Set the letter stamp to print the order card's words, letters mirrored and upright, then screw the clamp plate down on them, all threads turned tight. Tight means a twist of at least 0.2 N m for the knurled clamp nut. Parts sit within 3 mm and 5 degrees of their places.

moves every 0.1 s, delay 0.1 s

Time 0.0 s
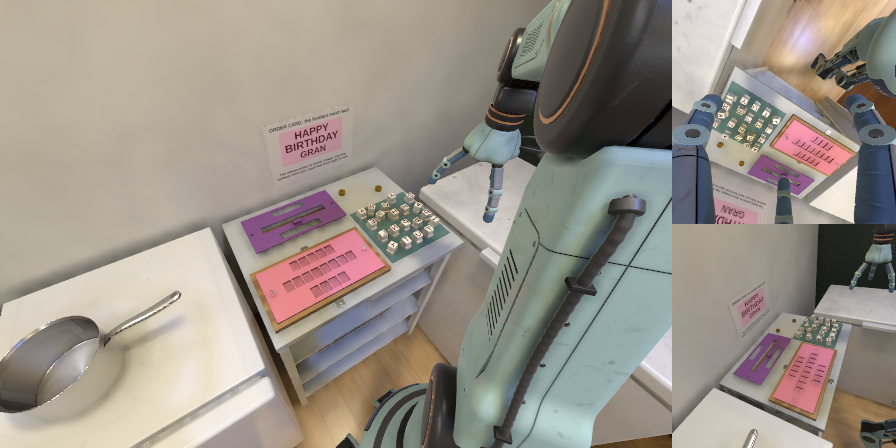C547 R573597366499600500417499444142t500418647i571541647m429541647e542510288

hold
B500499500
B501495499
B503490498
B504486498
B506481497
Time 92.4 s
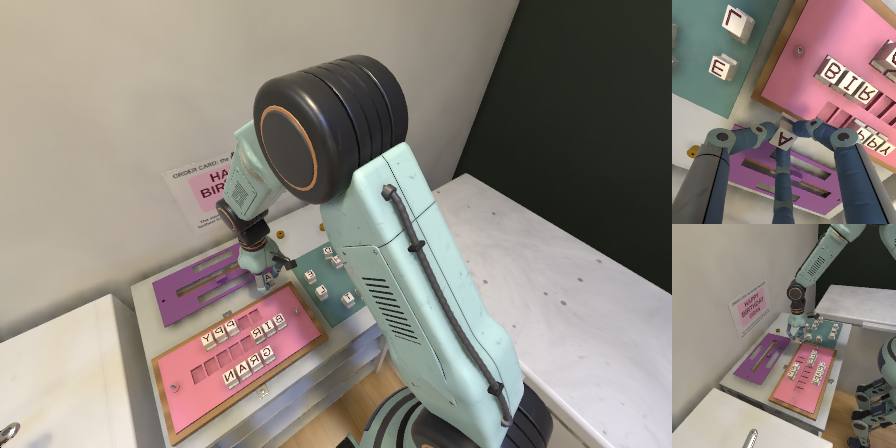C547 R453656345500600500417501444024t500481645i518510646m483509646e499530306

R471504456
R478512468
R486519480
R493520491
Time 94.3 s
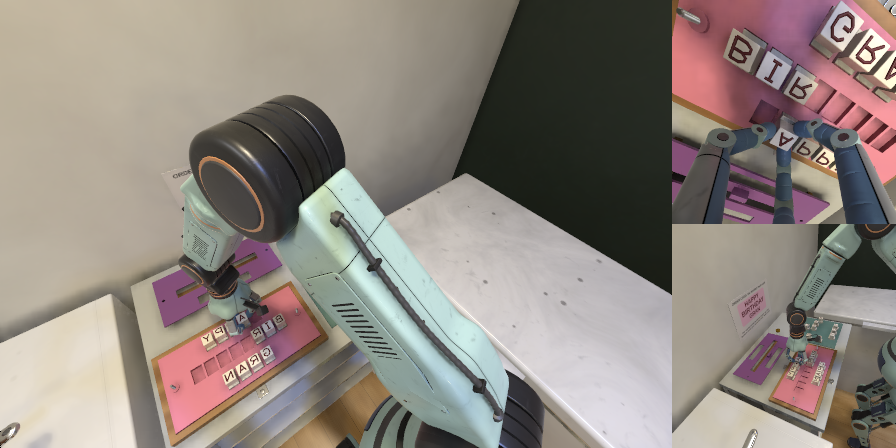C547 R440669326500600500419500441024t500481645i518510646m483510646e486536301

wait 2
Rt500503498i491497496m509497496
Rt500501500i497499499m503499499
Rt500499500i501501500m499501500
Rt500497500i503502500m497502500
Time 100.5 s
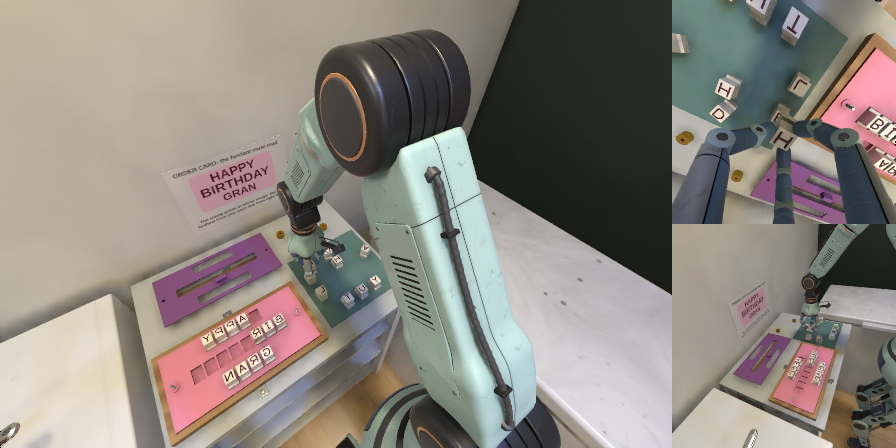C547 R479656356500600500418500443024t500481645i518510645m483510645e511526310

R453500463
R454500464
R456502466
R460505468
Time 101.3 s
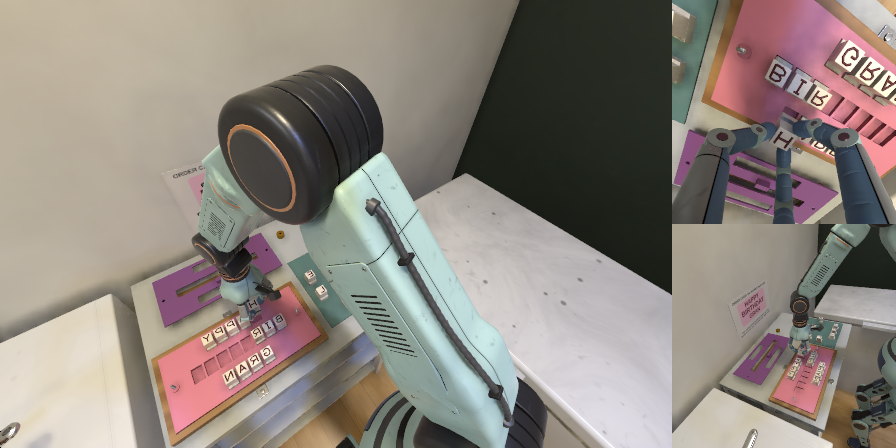C547 R447662331501600500418500443024t500481645i518510645m483510645e493530301

R500508500
R501502500
hold
hold
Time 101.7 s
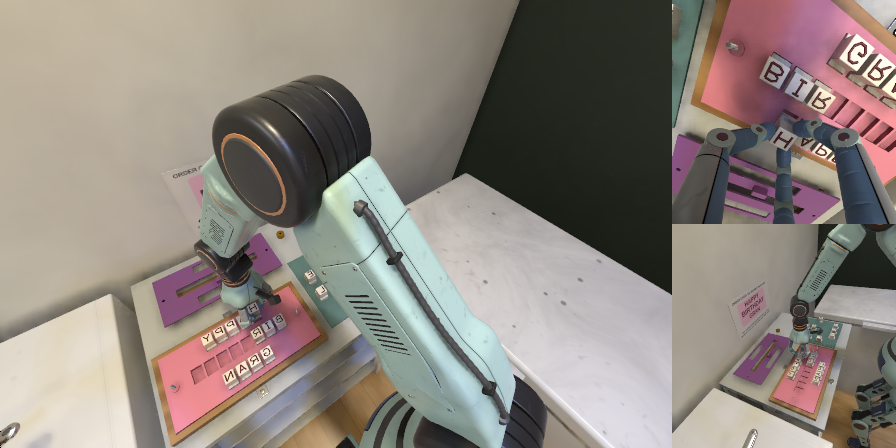C547 R447665331500600500418500443024t500481645i518510645m483510645e491532302

Ri490496496m509497497
hold
hold
R498505500500498499500
R497509499499497498500
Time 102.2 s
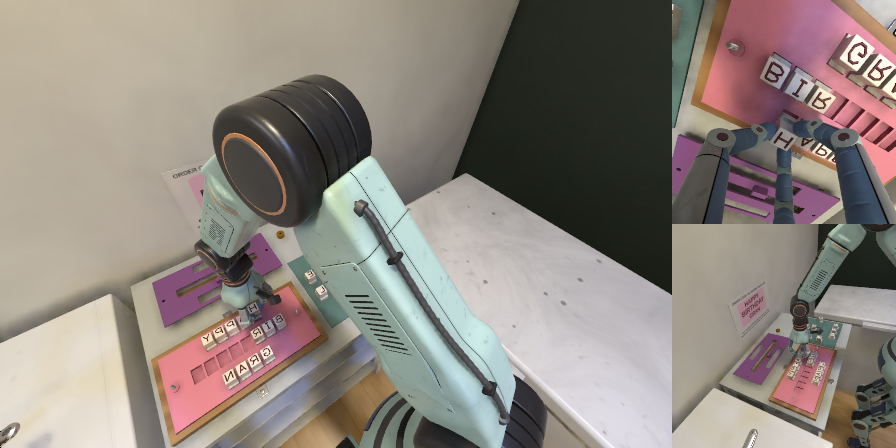C547 R447665331500600500418500443024t500481645i518510645m482510646e491532302

R497509499
R499506500500499500500
R500506500
R500506500
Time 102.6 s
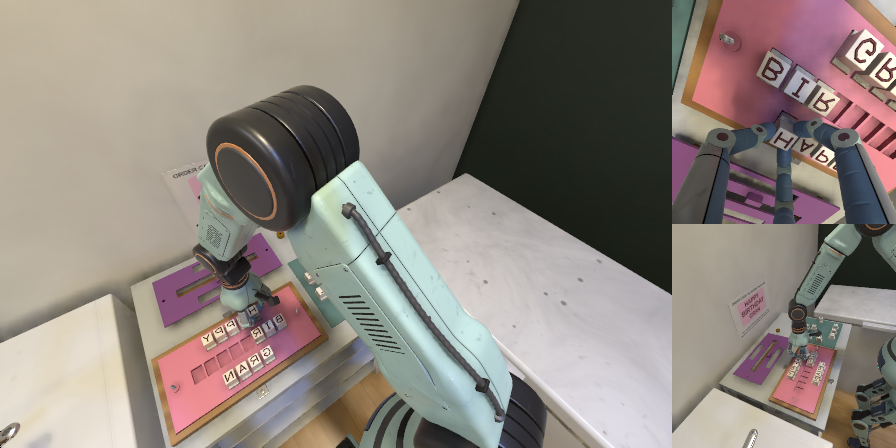C547 R446668331502600499419501441024t500481645i518510645m482510646e489535303

R500504500
hold
hold
Rt500502499i495498498m505498498
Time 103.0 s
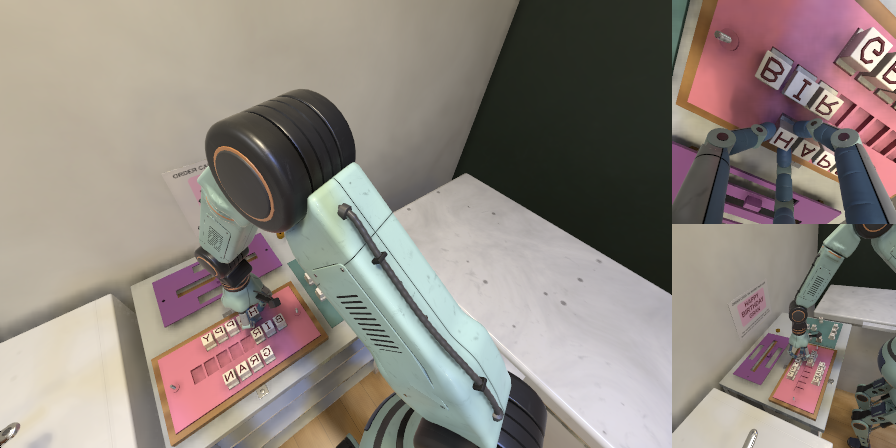C547 R446670331501600499419501441024t500481645i518510645m483510646e488536304

Rt500499500i499500500m500499500
Rt500498500i502501500m498501500
Rt500498500
hold
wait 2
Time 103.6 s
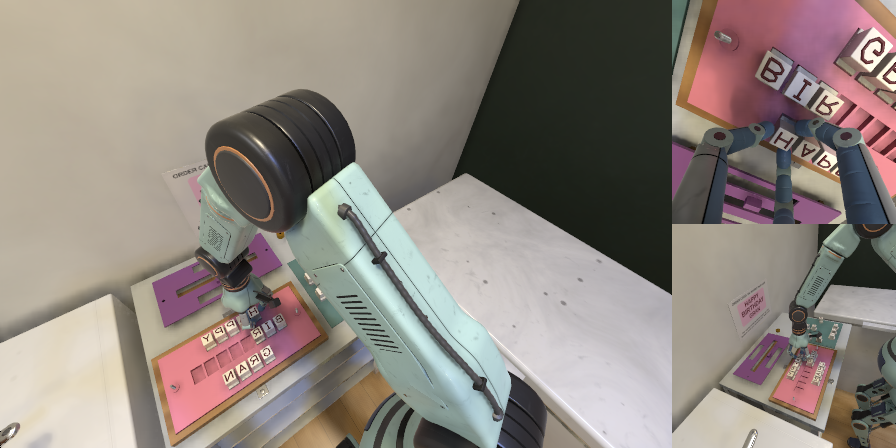C547 R446670331501600499419501441029t500478645i520511645m480511646e488536304

hold
R500492500
R502483500500501500500
R511478501500505500500
R522479504500511500500t500496500i502502500m497502500
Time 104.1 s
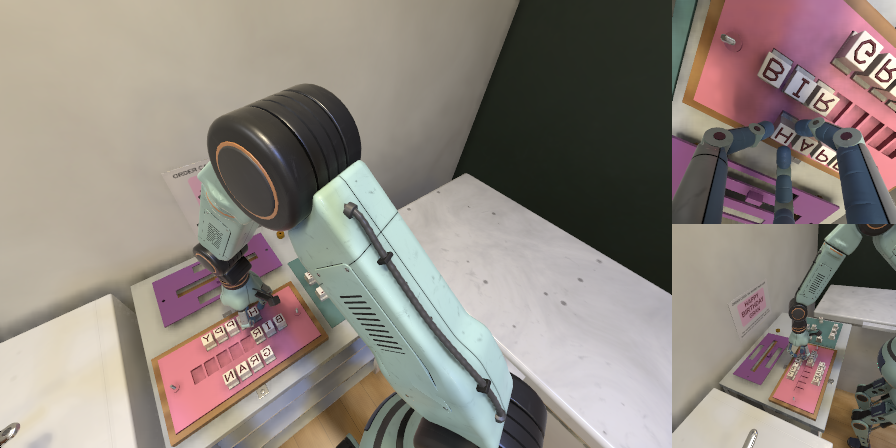C547 R447666331501600499419501441029t500478645i520511645m480511646e490534303

R537485507501519500500t500495501i503502501
R551493510501525500500i503502501m497502501
R558498511500529500500m498501501
R557500510500529500500
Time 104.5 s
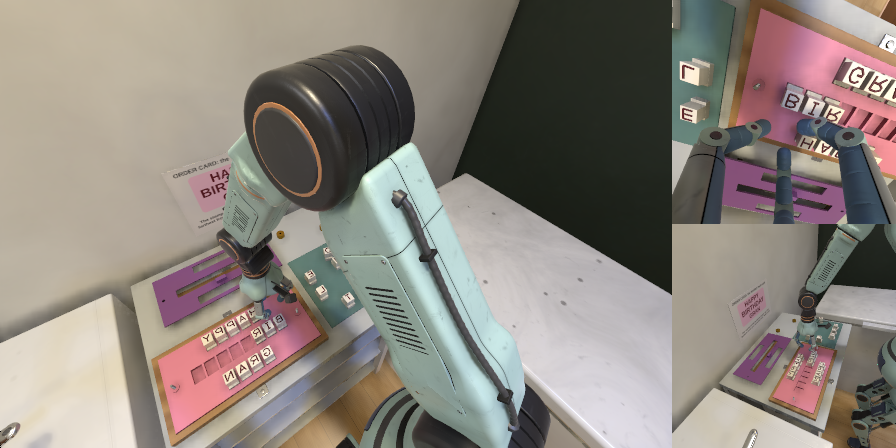C547 R462660333501600500407501464035t500474646i522513646m478513646e500526301

R557501510500529500500
R557501510501529500500t500499500
R557500511501529500500
R553501510500527499500
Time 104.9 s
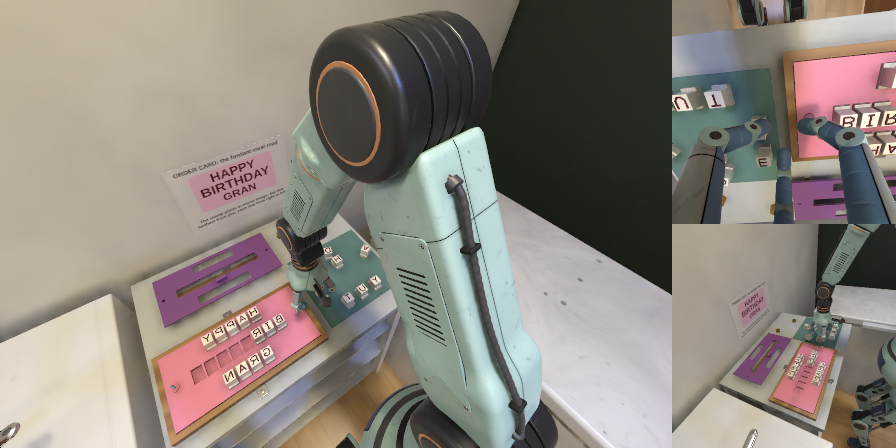C547 R487660338499600500400499508037t500474646i523513646m477513647e512521303

R545505508500522499500
R534510506500517499500
R519512504500510500500
R508511502
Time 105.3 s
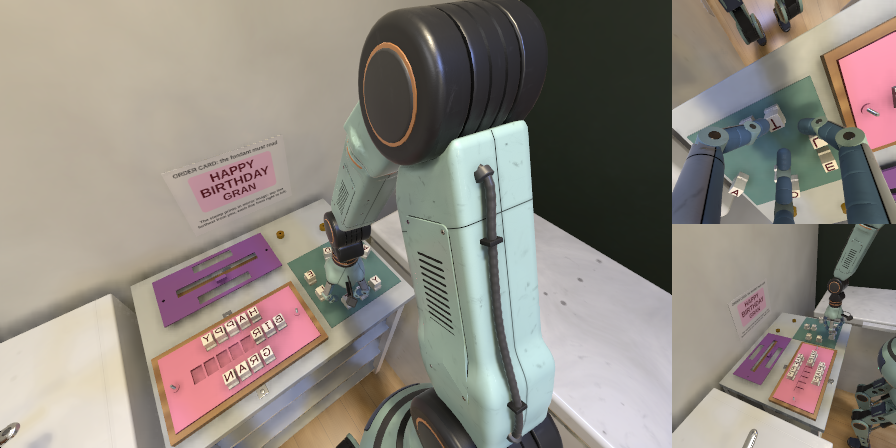C547 R506662341499600500409500541038t500473646i523513646m477513647e520521306

R502507501
R500503500500500499500
hold
hold
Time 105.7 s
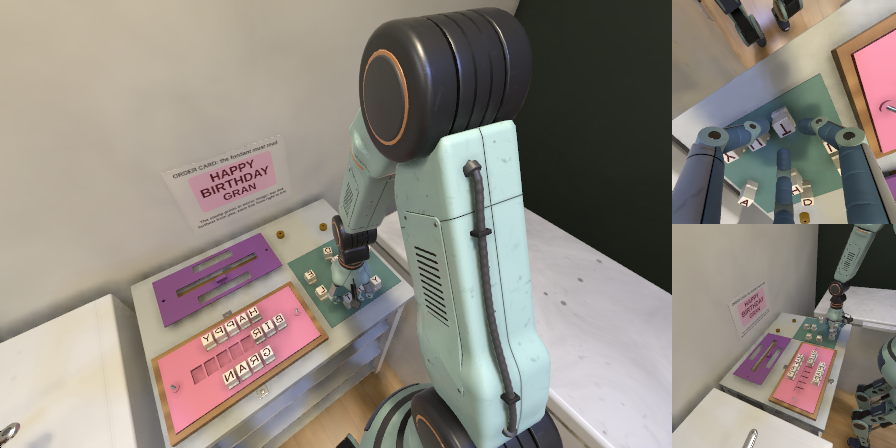C547 R508665342500600500410500544038t500473646i523513646m477513647e520522309

hold
R500507501
R500515502t500504500i496498500m505497500
R500516502
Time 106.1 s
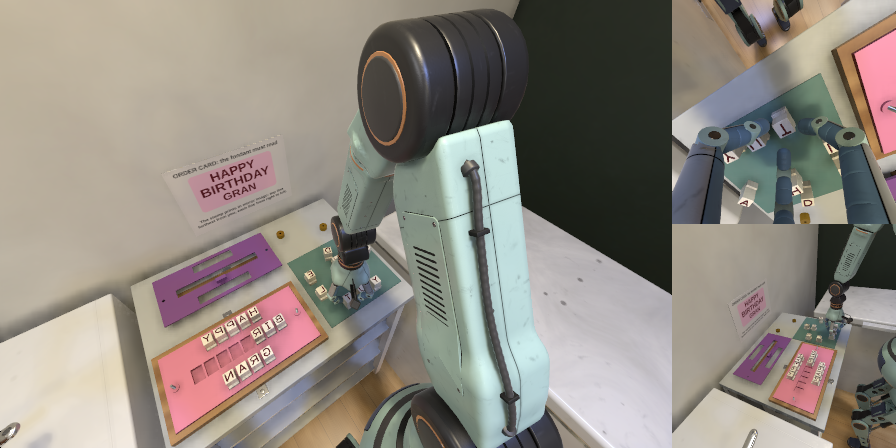C547 R508667342500600500410500544038t500473646i523513646m477513647e519523310

R500513501t500504500i496498500
R500508500501501500500t500504500i496498500m503498499
Rt500501500i498499499m503499499
R500500499500500500500t500503498i495497497m506496497
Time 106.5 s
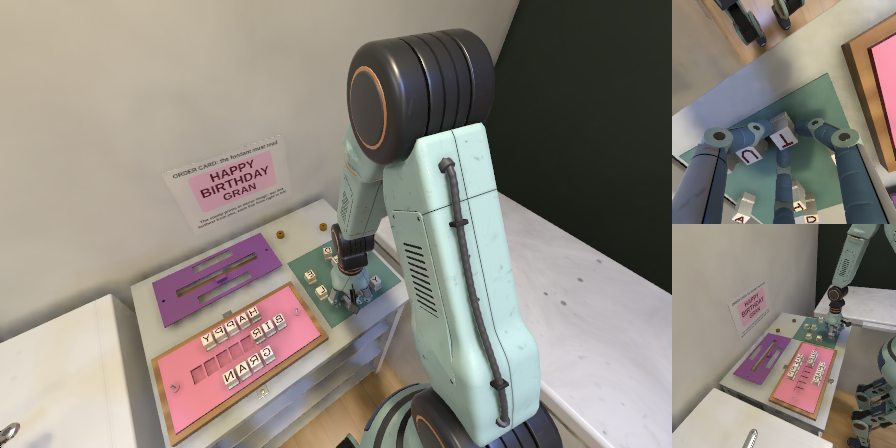C547 R508672342500600500410500544028t500477646i519511646m481511647e518527315

Rt500506497i492495496m510494495
Ri493496497m509494496
R500499500t500505498i495498498m506496497
R500491500t500505499
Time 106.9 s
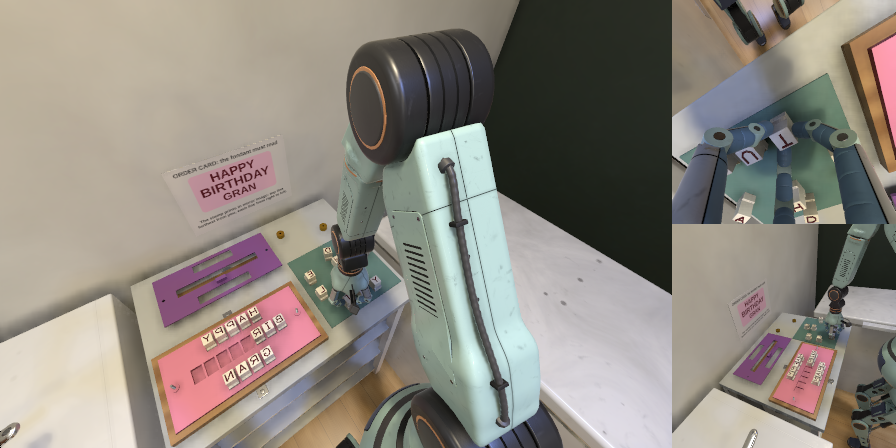C547 R508672342500600500410500544024t500478646i516509645m484510646e517527315

R499481500
R496471498
R490465495
R475471488
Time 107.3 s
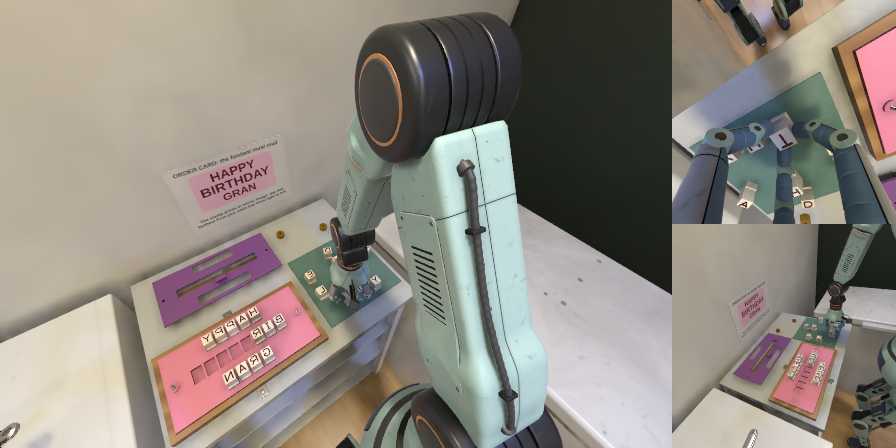C547 R507665342500600500410500544024t500478646i516509645m483510646e520522308

R460484481t500506497i495497498m507494497
R449493477i494496497m508494496
R444497475t500507497i493496497m509493496
R444500473
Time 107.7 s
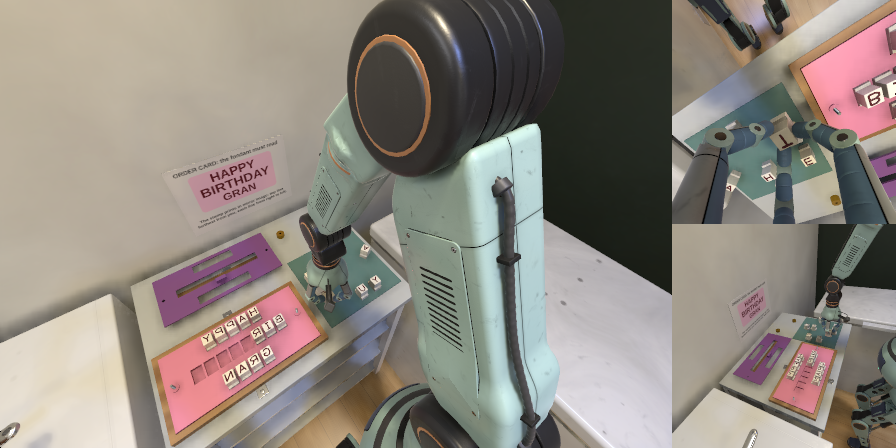C547 R492656335500600501410500544024t500478646i516509645m483510646e517518298

R443501473500499501500
R443501473
R443501474
R445502475
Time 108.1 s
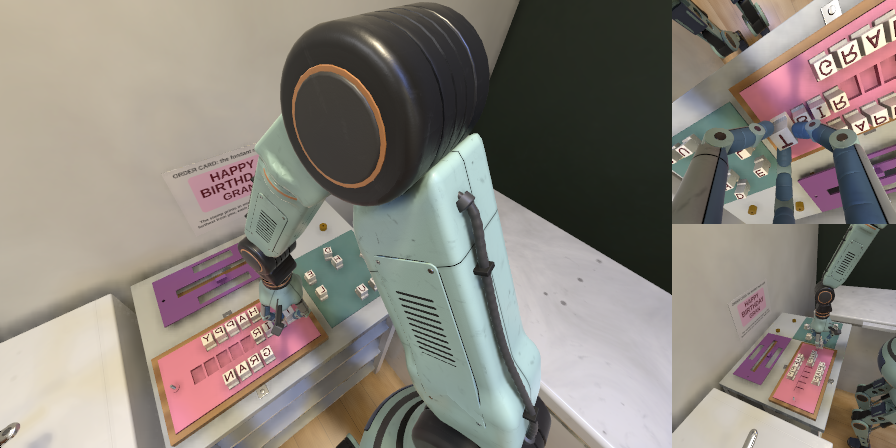C547 R468656324501600501410500543024t500478646i516509645m483510646e506520294

R451504477
R463512482
R476520489
R488521495t500506498i495497498m507493497
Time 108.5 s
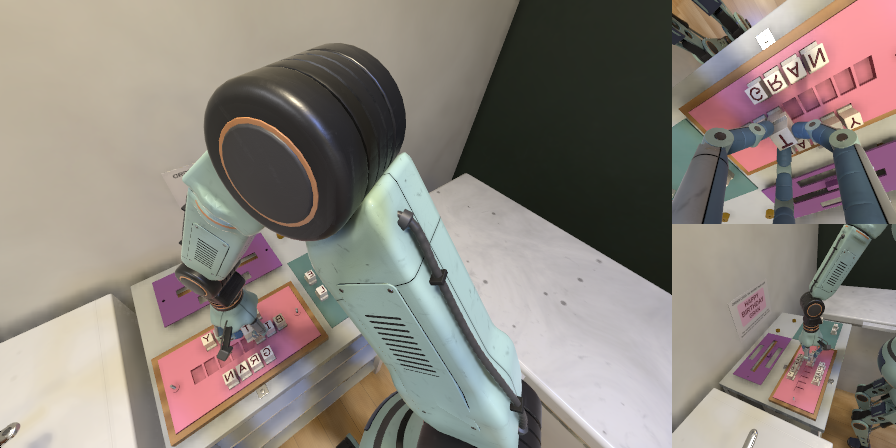C547 R448658314501600501410500543024t500478646i516509645m483510646e495525292

R496516499t500505498i496498499m505494497
R501508500i497498499
hold
R500500500
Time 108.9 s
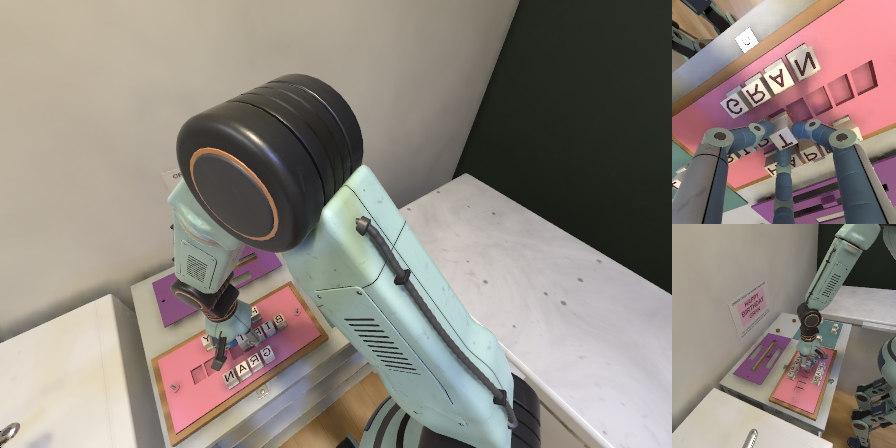C547 R445665313500600501410500543024t500478646i516509645m483509646e489529294

hold
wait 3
R501504501499501499500
R502508502
R502509502500501499500
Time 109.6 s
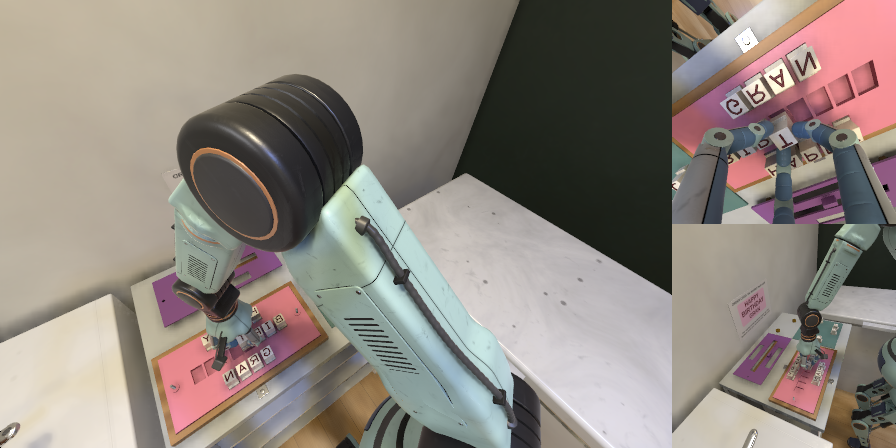C547 R445666313501600500410501544024t500478646i516509645m483509646e489530294

R501507500
R500506499
R500506500
hold
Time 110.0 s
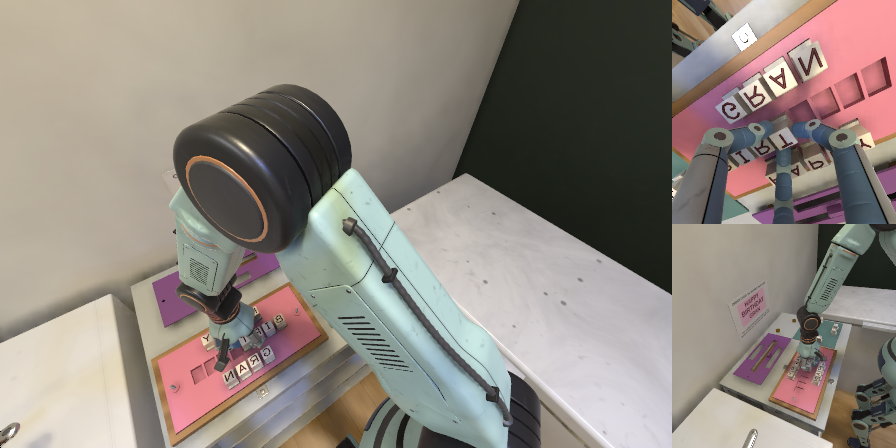C547 R445669313502600500411501545024t500478646i516509645m483509646e487532295

R500501500
hold
hold
Rt500503499i498499499m502497499
Rt500499500i499500500m501500500
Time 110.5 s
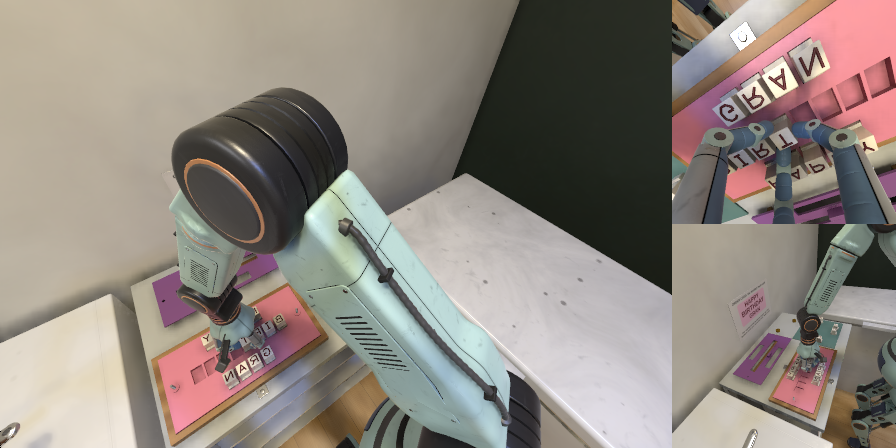C547 R445670313502600500410501545024t500478646i516509645m483509646e486532295

Rt500498500i502501500m498501500
Rt500498500m498501500
Ri502501500
Rt500499500
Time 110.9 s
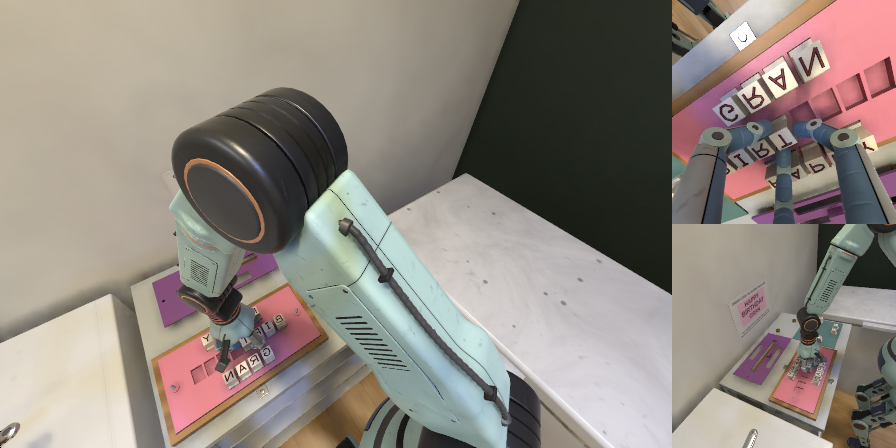C547 R445670313501600500410501545028t500476646i518510645m481511646e486532295

Rt500501500i502501500m498501500
Rt500500501i503502501m498502500
Rm498502500
Rt500499500
hold
R500495500i501501500
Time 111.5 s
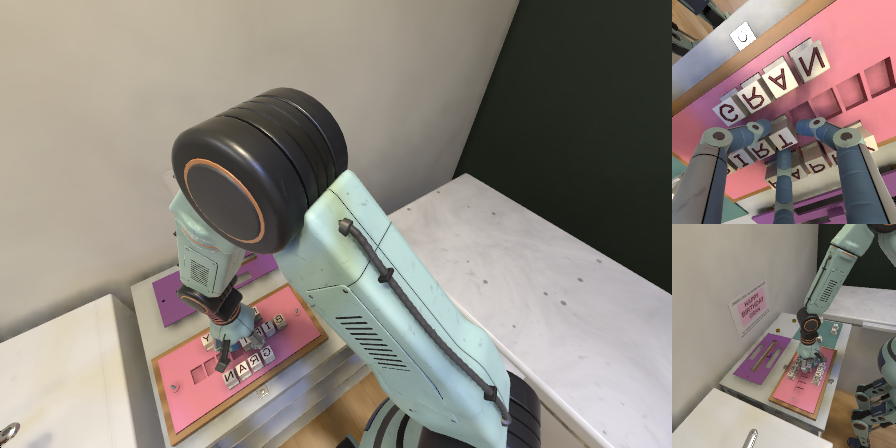C547 R445670313502600500410501545033t500475647i521512646m479512646e486532295

R500487500
R505480505
R514478514
R524482527t500498500i502501500m498501500
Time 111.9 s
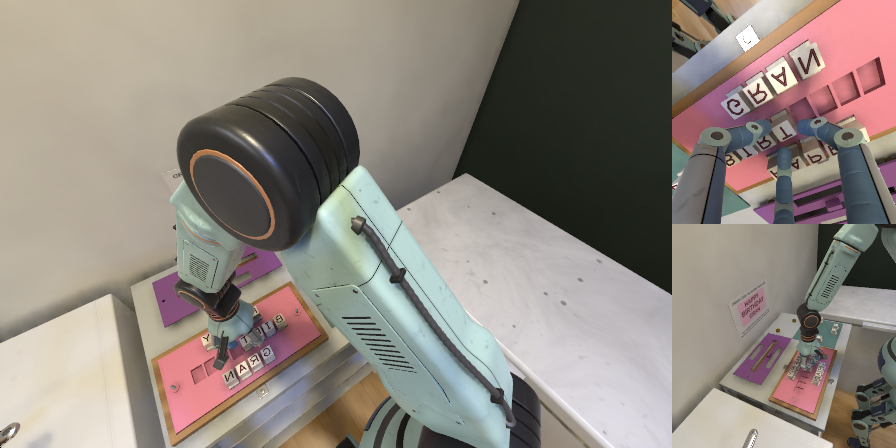C547 R446665314501600500410501544034t500475646i522513646m479513647e490529294

R533491537
R540497545
R542500546
R542500546
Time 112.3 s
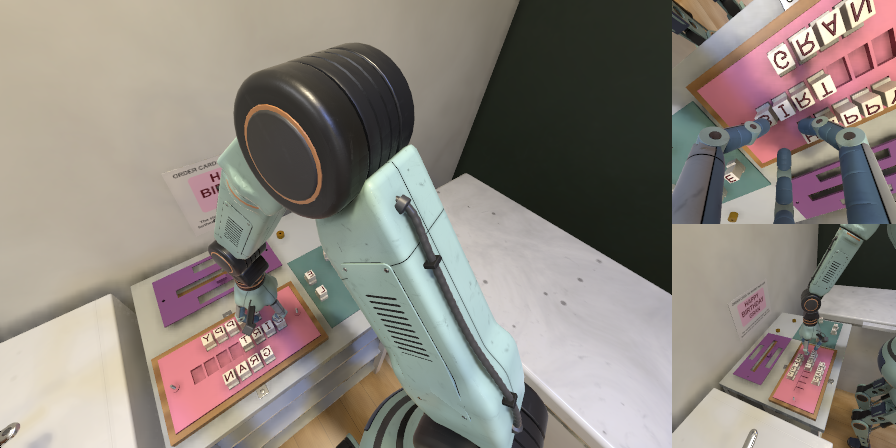C547 R459660329501600500410501545038t500473646i523514646m477514647e499526299

R541500545
R541501546501499500500
R542501547
R542500546500500500500
